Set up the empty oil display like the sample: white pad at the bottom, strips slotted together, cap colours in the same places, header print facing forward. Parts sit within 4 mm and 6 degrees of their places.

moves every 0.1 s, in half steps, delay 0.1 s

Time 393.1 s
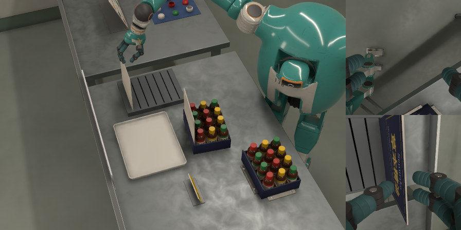C549 R435845632464593489411463472021t500480646i512519646m488519646e502786696 L687835504500600500459500409090t500554646i512447647m488447647e735784561

R500500500
hold
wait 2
R496514495
R490528491
R488532492
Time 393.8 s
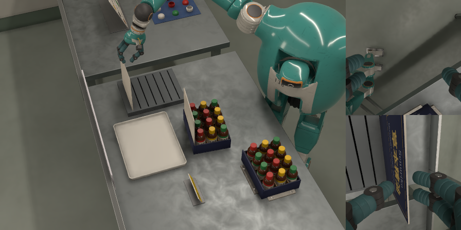C549 R435846632464593489411463472021t500480646i512519646m488519646e502786696 L687835504500600500459500409090t500554646i512447647m488447647e735784561

R490530495
R490528497
R490526497
R493516498
R497506499
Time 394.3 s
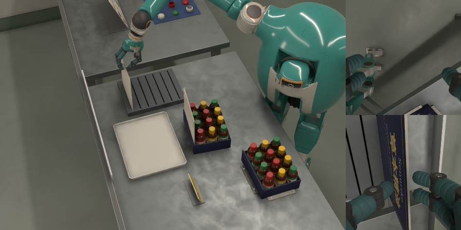C549 R432854631464593489411463472021t500480646i512519646m488519646e499787693 L687835504500600500459500409090t500554646i512447647m488447647e735784561

hold
Rt500504500i500497500m500496500
Rt500505500i500496500
Rt500505500m500496500
Rt500505500i500496500m500496500
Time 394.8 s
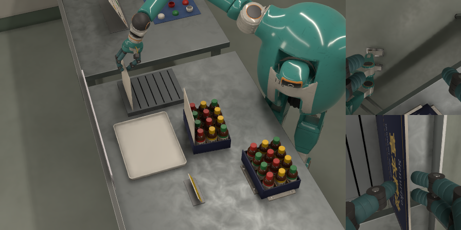C549 R431855630464593489411463472015t500484646i512516646m488516646e499787693 L687835504500600500459500409090t500554646i512447647m488447647e735784561

Rt500505500i500496500m500496500
Rt500505500i500496500m500496500
Rt500505500i500496500m500495500
Rt500505500i500496500m500495500
Rt500505500i500496500m500495500
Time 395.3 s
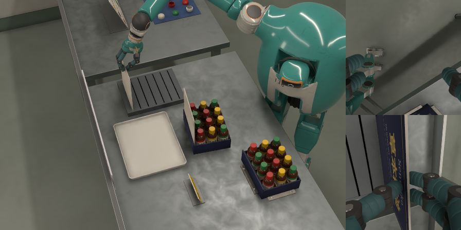C549 R431855630464593489411463472003t500491646i512511646m488510647e499787693 L687835504500600500459500409090t500554646i512447647m488447647e735784561

Rt500500499i500498501m500501500
Rt500505497i500497499m500496498
Rt500510495i500493497m500492496
R500496500t500514493i500491495m500489495
R500480500t500513494
R502462499
R510454492i500491496
